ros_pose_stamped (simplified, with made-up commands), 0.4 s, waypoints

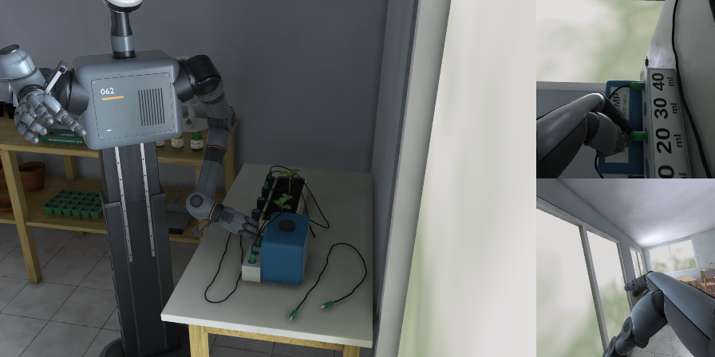R 504 -210 636, 72 51 -47, 69 -58 44, 96, tips 17 -13 122, 29 106 123, 6 107 125, -18 107 121. L 226 331 92, 9 82 -57, -94 -11 -31, 0, tips 13 -40 123, 24 -53 126, 6 -44 69, -13 -40 61. Base. Camera 1576 -242 997, -82 37 -43, 41 91 1
right_pose: {position: {x: 0.5038, y: -0.2098, z: 0.6359}, orientation: {x: -0.725, y: -0.459, z: -0.513, w: 0.024}}
right_gripper: {position: 0.0960}
right_thumb: {thumb_x: 0.0168, thumb_y: -0.0127, thumb_z: 0.1219}
right_index: {index_x: 0.0291, index_y: 0.1060, index_z: 0.1235}
right_middle: {middle_x: 0.0056, middle_y: 0.1070, middle_z: 0.1246}
right_ring: {ring_x: -0.0180, ring_y: 0.1068, ring_z: 0.1211}
left_pose: {position: {x: 0.2265, y: 0.3311, z: 0.0923}, orientation: {x: -0.708, y: 0.533, z: 0.235, w: 0.398}}
left_gripper: {position: 0.0000}
left_thumb: {thumb_x: 0.0131, thumb_y: -0.0401, thumb_z: 0.1225}
left_index: {index_x: 0.0240, index_y: -0.0534, index_z: 0.1258}
left_middle: {middle_x: 0.0056, middle_y: -0.0440, middle_z: 0.0690}
left_ring: {ring_x: -0.0132, ring_y: -0.0400, ring_z: 0.0612}
base: {forward: 0.0000, left: 0.0000, turn_left: 0.000}

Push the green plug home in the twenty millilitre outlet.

right_pose: {position: {x: 0.5044, y: -0.2071, z: 0.6364}, orientation: {x: -0.725, y: -0.459, z: -0.513, w: 0.024}}
left_pose: {position: {x: 0.2210, y: 0.3338, z: 0.0791}, orientation: {x: -0.708, y: 0.539, z: 0.240, w: 0.388}}
left_thumb: {thumb_x: 0.0208, thumb_y: -0.0696, thumb_z: 0.1088}
left_index: {index_x: 0.0210, index_y: -0.0193, index_z: 0.1057}
left_middle: {middle_x: 0.0056, middle_y: -0.0441, middle_z: 0.0642}
left_ring: {ring_x: -0.0132, ring_y: -0.0410, ring_z: 0.0574}
base: {forward: -0.0002, left: 0.0000, turn_left: 0.001}
